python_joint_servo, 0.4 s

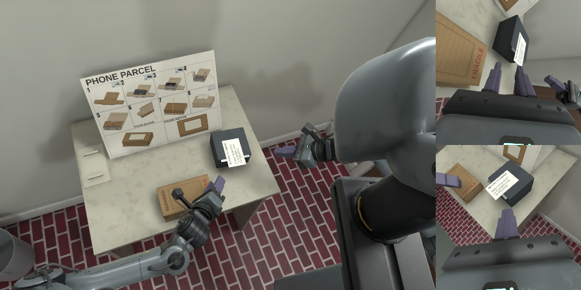R joints 30 39 -36 96 -63 -11 -139, 515 -109 954, 24 68 -69, 94 -34 0, 0. L joints 11 44 -74 119 38 -38 -90, 420 88 908, 81 -32 -49, 23 -60 77, 30. Torso joints 500. Base. Camera 94 154 1826, 45 -7 -89, 0 -100 8
right.servo_j([0.525, 0.673, -0.621, 1.681, -1.105, -0.189, -2.417])
right.gripper.move(0.000)
left.servo_j([0.192, 0.767, -1.284, 2.074, 0.657, -0.662, -1.576])
left.gripper.move(0.030)
torso.move(0.500)
base.move(0.000, 0.000, 0.000)

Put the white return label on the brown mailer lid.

right.servo_j([0.526, 0.670, -0.623, 1.681, -1.103, -0.194, -2.414])
left.servo_j([0.078, 0.307, -1.256, 1.769, 1.112, -0.489, -1.508])
